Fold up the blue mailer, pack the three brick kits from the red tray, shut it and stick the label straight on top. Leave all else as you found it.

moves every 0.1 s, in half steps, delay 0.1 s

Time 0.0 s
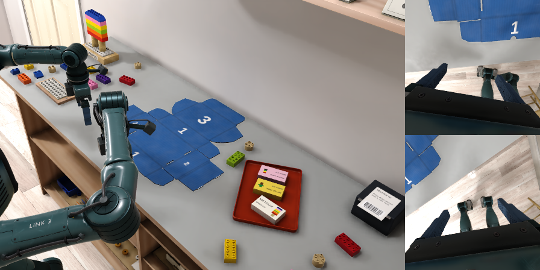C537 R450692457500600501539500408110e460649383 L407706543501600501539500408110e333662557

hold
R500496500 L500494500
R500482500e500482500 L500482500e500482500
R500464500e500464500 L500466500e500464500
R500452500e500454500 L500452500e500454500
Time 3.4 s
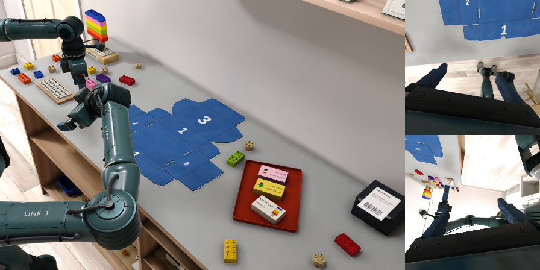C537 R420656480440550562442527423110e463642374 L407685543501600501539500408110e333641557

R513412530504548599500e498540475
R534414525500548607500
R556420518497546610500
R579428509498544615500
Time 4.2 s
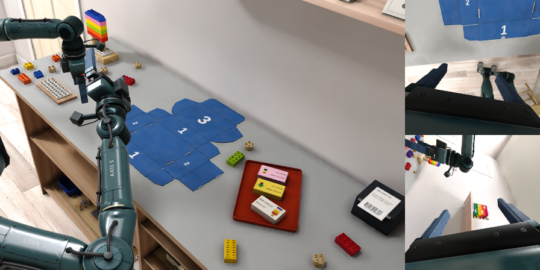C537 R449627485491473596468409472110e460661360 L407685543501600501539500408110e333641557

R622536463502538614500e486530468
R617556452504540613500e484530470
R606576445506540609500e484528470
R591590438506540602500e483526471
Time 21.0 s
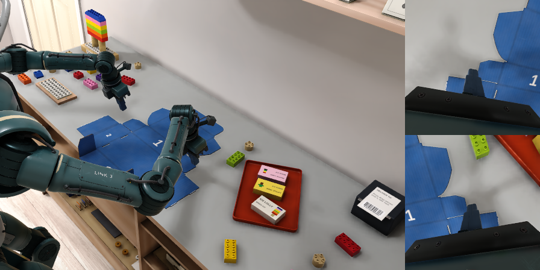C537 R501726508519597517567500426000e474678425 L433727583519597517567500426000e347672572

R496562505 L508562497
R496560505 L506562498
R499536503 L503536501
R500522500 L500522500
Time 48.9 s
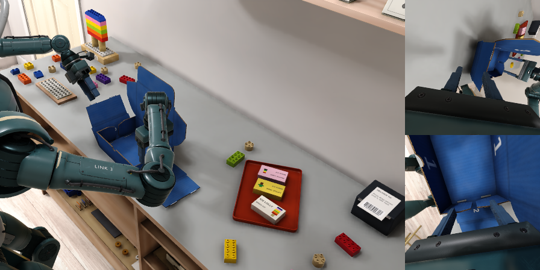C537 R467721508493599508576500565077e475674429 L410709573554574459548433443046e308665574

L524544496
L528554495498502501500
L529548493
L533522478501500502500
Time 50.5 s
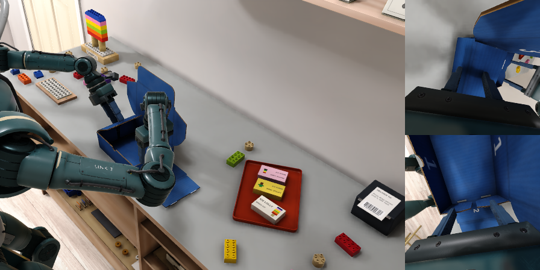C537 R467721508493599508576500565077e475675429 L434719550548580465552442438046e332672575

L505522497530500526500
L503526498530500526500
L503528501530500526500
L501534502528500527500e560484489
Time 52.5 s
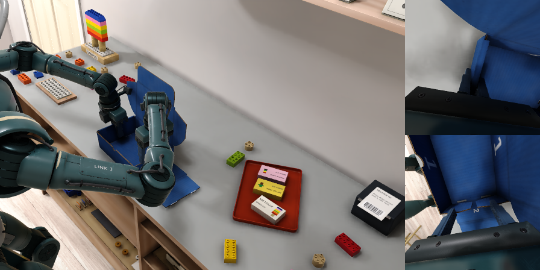C537 R467721508493599508576500565077e475675429 L433734552512599509564499423009e356668570

hold
hold
L500514500498500501506
L500520500
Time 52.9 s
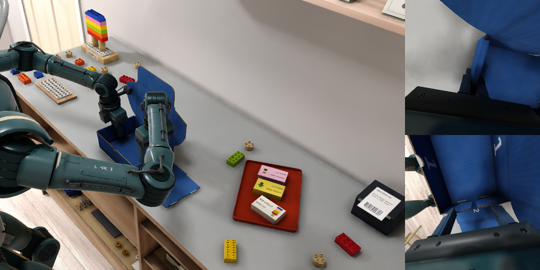C537 R467721508493599508576500565077e475675429 L433734552511599509564500423009e356668570

L500530500
L500540500
L500538500498498501500
L500530500498498501512
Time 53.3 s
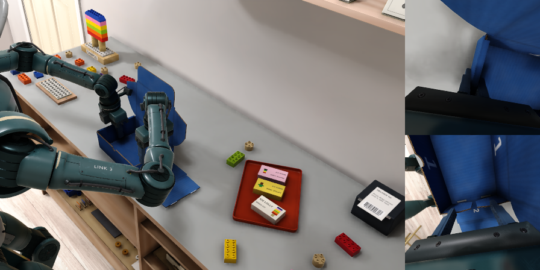C537 R467721508493599508576500565077e475675429 L433736552511599510564500423010e356669570

L500516500
L504496499
L508490497
L504478502
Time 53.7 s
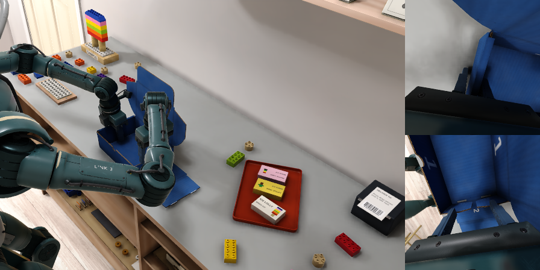C537 R467721508493599508576500565076e475675429 L432737551511599509564500423022e356669570

R502524499497500502500 L502456503
L501432502e502462511
L503420501
L503424501501500502496
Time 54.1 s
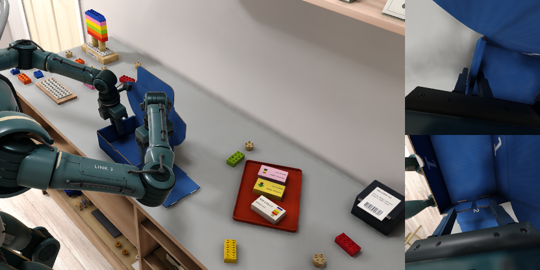C537 R467721508493599508576500565076e475675429 L433728551511599509564500424022e356665571

L503452501508500509500
L504482499515500514496
L504500499511500512500
L504504502503500505496
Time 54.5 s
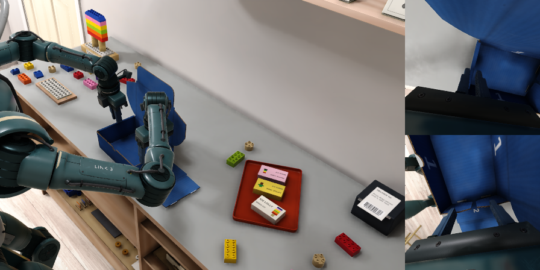C537 R467721508493599508576500565076e475675429 L433717551506599515564508424014e359659571

L502504503501500502500
L501504502500500500497
hold
L503502501500500500497
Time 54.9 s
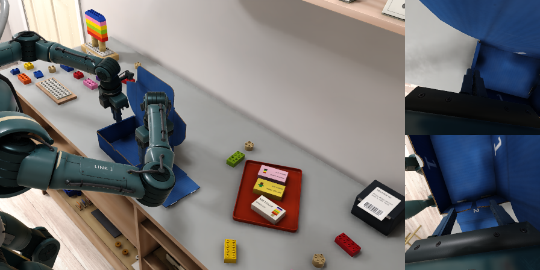C537 R467721508493599508576500565076e475675429 L433717551504598517564511424002e361658570

L503502501
hold
hold
hold
L503516501
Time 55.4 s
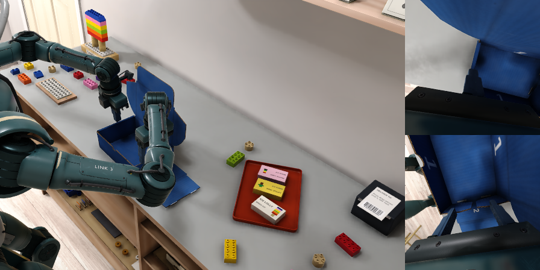C537 R467721508493599508576500565076e475675429 L433717551504598517564511424000e361658570

L503530501
L501538502
L502538503
L501538504
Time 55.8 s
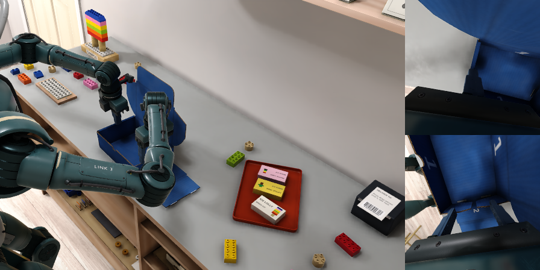C537 R467721508493599508576500565076e475675429 L433720551505598517564510424000e361660570

hold
L501524504
L501514504
L501512504
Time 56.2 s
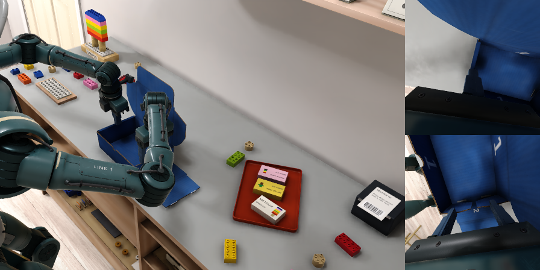C537 R467721508493599508576500565076e475675429 L433720551504598517564511424000e361661570

hold
hold
hold
R503504501
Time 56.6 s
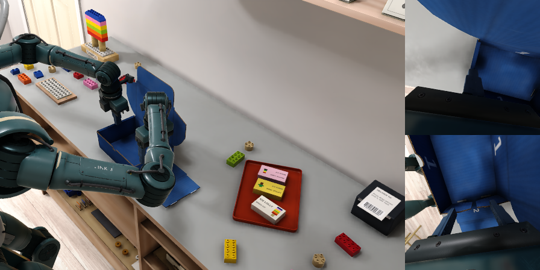C537 R467721508493599508576500565076e475675429 L433720551504598517564510424000e361661570

R504484499497504502494
R513472494499514503500
R522470483504528502481
R535482466506546501500
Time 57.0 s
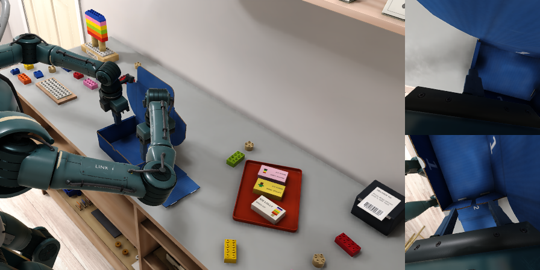C537 R469716506493599509582501557062e476673427 L433720551504598517564510424000e361660570

R542494455506558501480
R544500451506562501500e505494432
R545500448506564501481
R544504451506564501500
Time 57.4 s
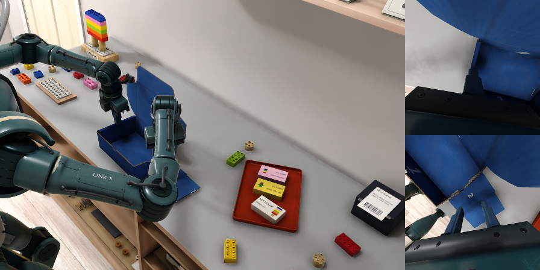C537 R477715497497599515598499521038e477673416 L433720551504598517564510424000e361660570

R544510451507564500485
R542520455507564500500
R537526458507564503490
R535534459507564503500
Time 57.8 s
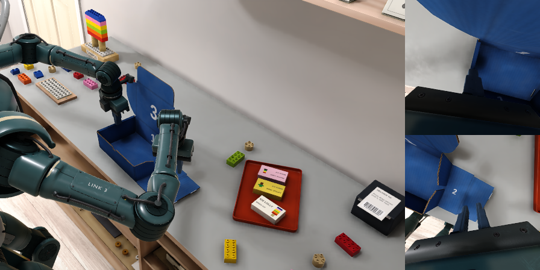C537 R487718485506598521595501468009e475673400 L433720551504598517564510424000e361660570

R534540460507564500490
R530544463507562500500
R527546465506558501500
R519546475503540501500
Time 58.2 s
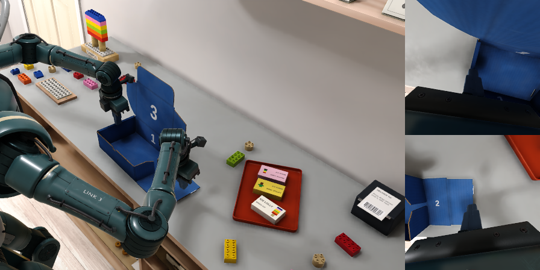C537 R493727477515597521571504430000e472674392 L433720551504598517564510424000e361660570

R511546488500520500500
R505544497500506500500
R501540502
R498526501
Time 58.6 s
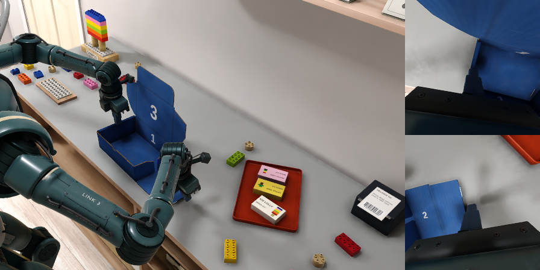C537 R495736475517596520564504424000e470677391 L433720551504598517564510424000e361660570

hold
R503502501
hold
R499502503
R491502511
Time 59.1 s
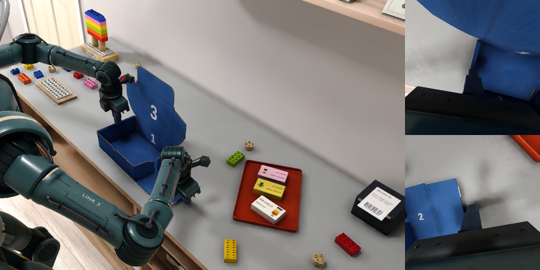C537 R495737475517596520565504424000e470678391 L433720551504598517564510424000e361660570

R482502520501500502500
R485494517506500506500
R492482513512502511500e502486489
R490456514522500519500
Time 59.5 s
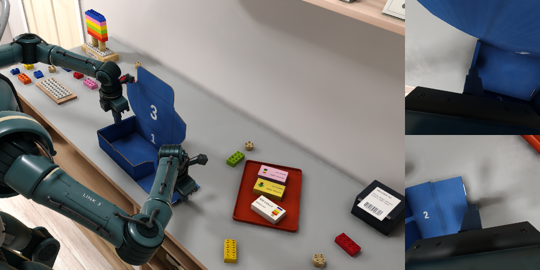C537 R492735478514596524564510424000e470677391 L433720551504598517564511424000e361660570

R486436519528500524500
R479426526533500528500
R472426533535500530500
R468432541535500530500
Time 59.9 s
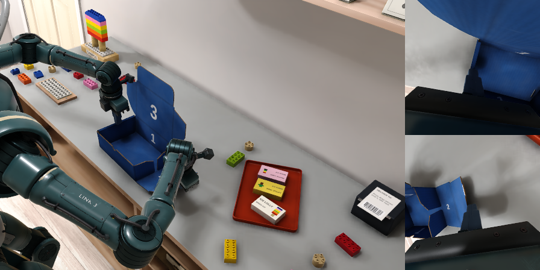C537 R488721482497590544559537429000e470673386 L433720551504598517564511424000e361660570

R462440547532500526500
R457458554525500519500
R453474559515498514522
R459496557506492520500
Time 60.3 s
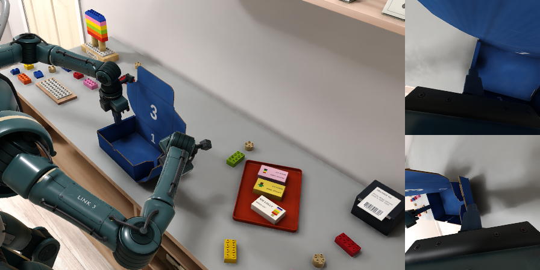C537 R481712491485579559553557437000e470673386 L433720551504598517564511424000e361660570

R464514553501484526540
R469524543499488520534
R473520535
R483514521
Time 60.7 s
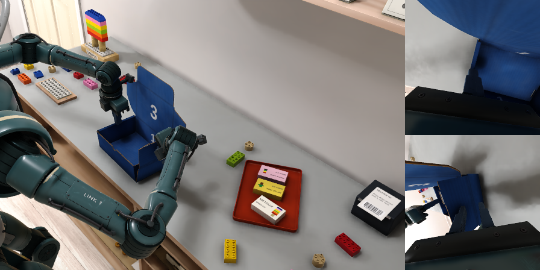C537 R473714502469576558549565441038e471681398 L433720551504598517564511424000e361660570

hold
hold
hold
hold
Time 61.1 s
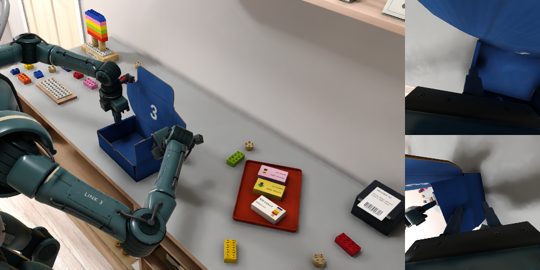C537 R472715503470576558549565441045e471681399 L433720551504598517564511424000e361660570

hold
R503504501
hold
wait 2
R489508519
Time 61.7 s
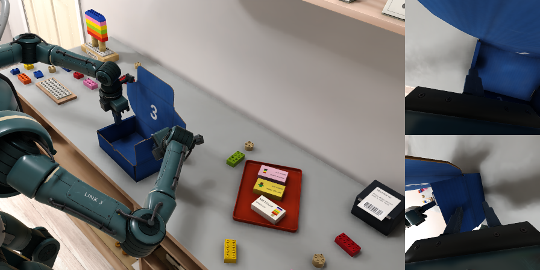C537 R472715503470576558549565441045e471681399 L433720551504598517564511424000e361660570

R474514537499502498500
R470518542498502497500
R474518537494500494500
R482516524484500487500
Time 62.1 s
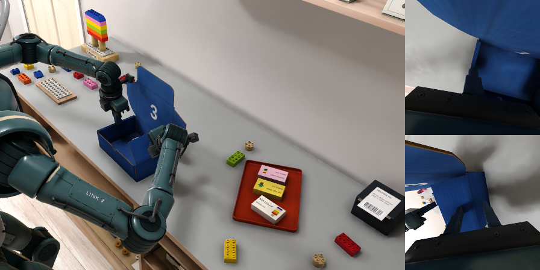C537 R468717508471577557549563440044e470683403 L433720551504598517564511424000e361660570

R490518514475500481500
R494520506470500477500
R498522504469500475500e513484552
R498524504470500474500
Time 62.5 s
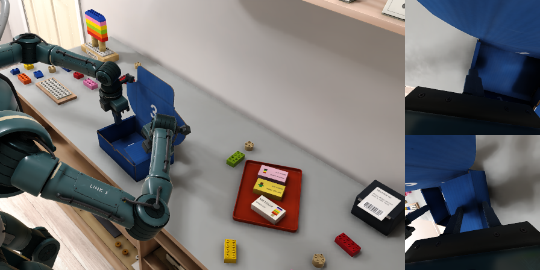C537 R466721511483589542557544431045e473682415 L433720551504598517564511424000e361660570

R499526503470500474500
R499532503470500477500
R501538502470500477495
R503546498473500477500
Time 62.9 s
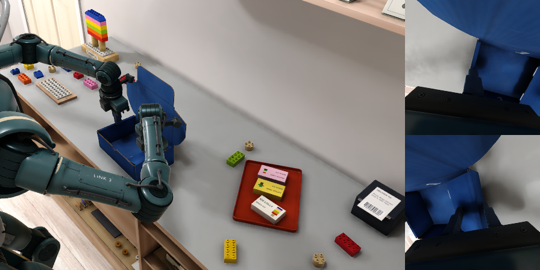C537 R465726512500597522563518424045e473680427 L433720551504598517564511424000e361660570

R506552494478500481487
R507540493486500490500
R506524494495498496490
R509512492
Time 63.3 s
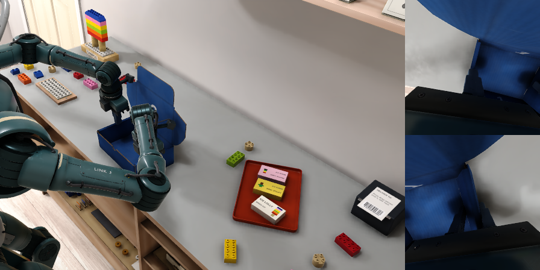C537 R466734511511599509564500423029e471681431 L433720551504598517564511424000e361660570

R509512489500500500490
R509512489497500499490
R509510492496500498490
R509508492496500498490
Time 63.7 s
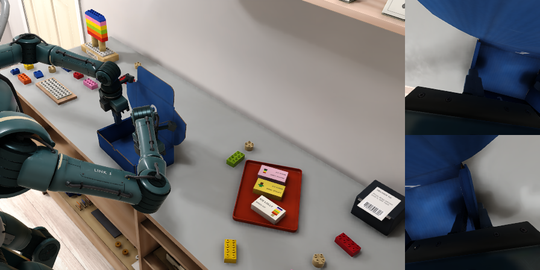C537 R467734510510599511564502423023e472681430 L433720551504598517564511424000e361660570

R507508493496500498490
R506508494493500497490
R506508494493500497490
R504508495496500498491
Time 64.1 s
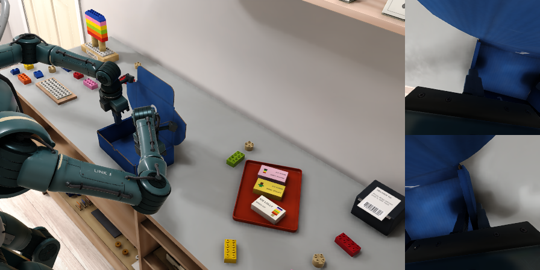C537 R467733510510599511564502423017e472681429 L433720551504598517564511424000e361660570

R503508498496500498493
R502508499497500499494
R500506500500500500495
R498502501500500500495
